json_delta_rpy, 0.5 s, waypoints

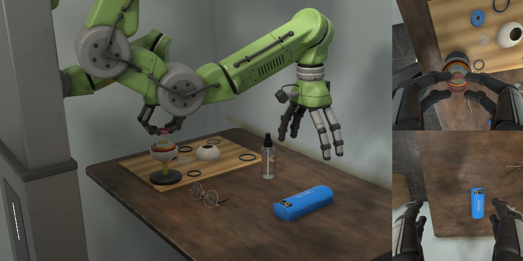R 420 -298 228, 0 0 -100, 0 100 0, 126, tips 18 -74 147, 18 74 147, -18 74 147, -18 -74 147. L 296 177 151, 1 0 -100, 98 -18 0, 21, tips 18 20 129, 18 -17 129, -18 -18 130, -18 20 131. Base. Camera -396 -1189 679, 48 82 -33, 85 -52 -5

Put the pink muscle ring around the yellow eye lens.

{"right": {"position": {"x": -0.2, "y": 0.0, "z": 0.0}}, "left": {"position": {"x": -1.6, "y": 0.3, "z": -23.4}, "rotation": {"roll": 0.0, "pitch": 0.1, "yaw": 0.0}, "grip": 0.05, "thumb": {"thumb_x": 0.0, "thumb_y": -1.5, "thumb_z": -1.0}, "index": {"index_x": 0.0, "index_y": 4.3, "index_z": -2.0}, "middle": {"middle_x": 0.0, "middle_y": 7.4, "middle_z": -3.4}, "ring": {"ring_x": 0.0, "ring_y": -10.0, "ring_z": -5.0}}, "base": {"forward": -0.1, "left": 0.0, "turn_left": 0.0}}
